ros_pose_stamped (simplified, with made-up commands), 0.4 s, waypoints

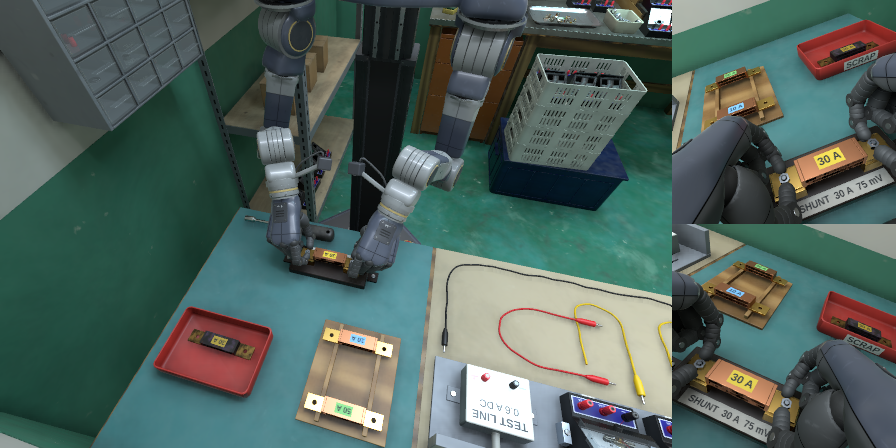R 459 -59 35, -2 37 -93, 100 2 -1, 4, tips 17 33 106, 18 59 108, 6 44 66, -10 40 58, -22 40 53. L 460 37 37, 0 -37 -93, -100 -1 1, 4, tips 18 -33 106, 18 -59 108, 6 -44 65, -10 -41 58, -22 -41 53. Base. Camera 847 106 633, -62 -17 -77, -25 97 0
right_pose: {position: {x: 0.4594, y: -0.0587, z: 0.0354}, orientation: {x: -0.689, y: -0.700, z: -0.127, w: 0.137}}
right_gripper: {position: 0.0038}
right_thumb: {thumb_x: 0.0173, thumb_y: 0.0328, thumb_z: 0.1064}
right_index: {index_x: 0.0184, index_y: 0.0590, index_z: 0.1080}
right_middle: {middle_x: 0.0064, middle_y: 0.0441, middle_z: 0.0662}
right_ring: {ring_x: -0.0098, ring_y: 0.0398, ring_z: 0.0582}
right_little: {little_x: -0.0217, little_y: 0.0397, little_z: 0.0530}
left_pose: {position: {x: 0.4601, y: 0.0373, z: 0.0368}, orientation: {x: 0.700, y: -0.689, z: 0.131, w: 0.135}}
left_gripper: {position: 0.0036}
left_thumb: {thumb_x: 0.0182, thumb_y: -0.0329, thumb_z: 0.1065}
left_index: {index_x: 0.0181, index_y: -0.0591, index_z: 0.1082}
left_middle: {middle_x: 0.0064, middle_y: -0.0440, middle_z: 0.0655}
left_ring: {ring_x: -0.0098, ring_y: -0.0412, ring_z: 0.0579}
left_little: {little_x: -0.0219, little_y: -0.0406, little_z: 0.0526}
base: {forward: 0.0000, left: 0.0000, turn_left: 0.000}

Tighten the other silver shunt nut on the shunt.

right_pose: {position: {x: 0.4601, y: -0.0600, z: 0.0364}, orientation: {x: -0.481, y: -0.856, z: -0.094, w: 0.165}}
right_gripper: {position: 0.0050}
right_thumb: {thumb_x: 0.0172, thumb_y: 0.0323, thumb_z: 0.1065}
right_index: {index_x: 0.0182, index_y: 0.0608, index_z: 0.1079}
right_middle: {middle_x: 0.0065, middle_y: 0.0431, middle_z: 0.0707}
right_ring: {ring_x: -0.0098, ring_y: 0.0398, ring_z: 0.0617}
right_little: {little_x: -0.0217, little_y: 0.0397, little_z: 0.0560}
left_pose: {position: {x: 0.4626, y: 0.0375, z: 0.0372}, orientation: {x: 0.855, y: -0.482, z: 0.164, w: 0.094}}
left_gripper: {position: 0.0047}
left_thumb: {thumb_x: 0.0183, thumb_y: -0.0324, thumb_z: 0.1066}
left_index: {index_x: 0.0181, index_y: -0.0611, index_z: 0.1081}
left_middle: {middle_x: 0.0064, middle_y: -0.0440, middle_z: 0.0676}
left_ring: {ring_x: -0.0098, ring_y: -0.0412, ring_z: 0.0594}
left_little: {little_x: -0.0213, little_y: -0.0396, little_z: 0.0542}
